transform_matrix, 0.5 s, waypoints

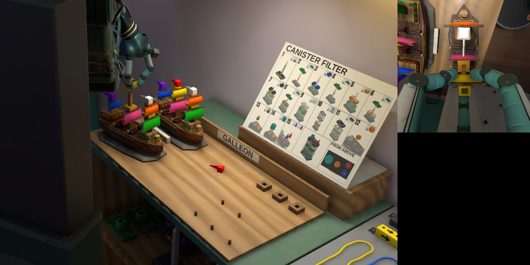R 554 163 1035, 0 0 -100, -68 73 0, 28, tips 0 -20 152, 17 10 151, -23 13 153. Base. Camera -795 -590 1705, 82 32 -48, 39 -92 6
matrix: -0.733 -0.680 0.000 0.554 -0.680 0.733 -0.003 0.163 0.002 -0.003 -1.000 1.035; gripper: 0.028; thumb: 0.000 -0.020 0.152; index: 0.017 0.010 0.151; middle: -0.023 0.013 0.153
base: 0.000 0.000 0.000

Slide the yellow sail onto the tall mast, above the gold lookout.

matrix: -0.732 -0.681 -0.031 0.556 -0.677 0.732 -0.073 0.163 0.072 -0.032 -0.997 1.020; gripper: 0.013; thumb: 0.000 -0.013 0.149; index: 0.012 0.011 0.149; middle: -0.009 0.005 0.146
